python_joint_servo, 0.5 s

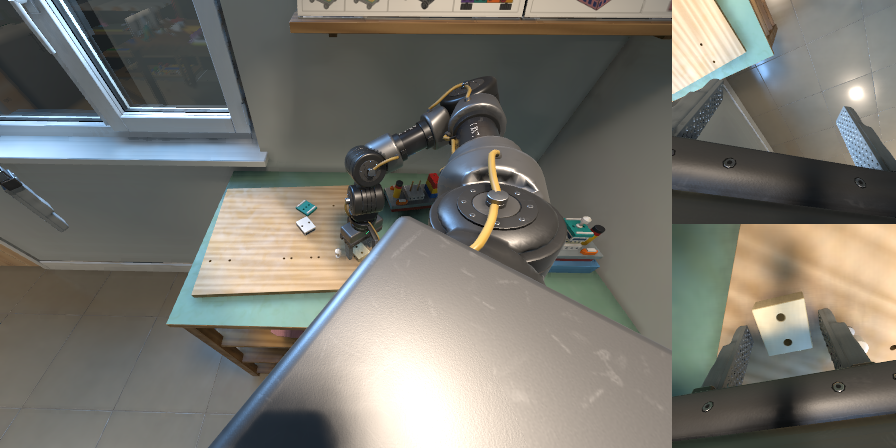R joints 76 75 -108 128 -67 -22 156, 303 -436 38, 0 0 -100, 29 96 0, 64. L joints 147 -5 -143 93 -27 54 -169, 518 57 411, 0 0 -100, 0 100 0, 110. Torso joints 832. Base. Head -52 50. Camera 98 -61 663, 39 -50 -77, -79 -62 0
right.servo_j([1.331, 1.309, -1.890, 2.235, -1.161, -0.378, 2.721])
right.gripper.move(0.064)
left.servo_j([2.570, -0.083, -2.500, 1.620, -0.478, 0.950, -2.946])
left.gripper.move(0.110)
torso.move(0.832)
base.move(0.000, 0.000, 0.000)
head.move(-0.908, 0.878)

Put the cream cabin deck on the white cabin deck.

right.servo_j([1.317, 1.306, -1.894, 2.225, -1.142, -0.388, 2.709])
